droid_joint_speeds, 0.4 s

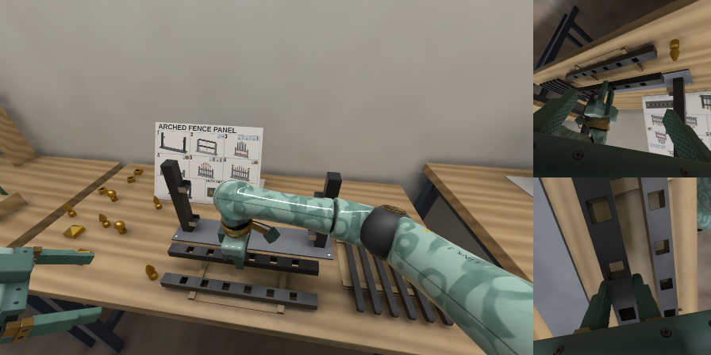R joints 78 14 -76 83 104 -116 36, 529 -38 68, 0 0 -100, -92 38 0, 28. L joints 67 81 -58 129 119 -57 -12, 448 224 215, 29 -65 -70, 92 40 0, 110. Torso joints 232. Base. Head -14 36. Camera 198 -21 562, 79 -20 -58, -25 -97 0

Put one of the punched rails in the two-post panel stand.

[0.02, 0.12, 0.24, -0.09, -0.04, 0.16, -0.38, 1.00, 0.00, 0.00, 0.00, 0.00, 0.00, 0.00, 0.00, 0.00, 0.000, 0.000, 0.000, 0.000, 0.00, 0.00]
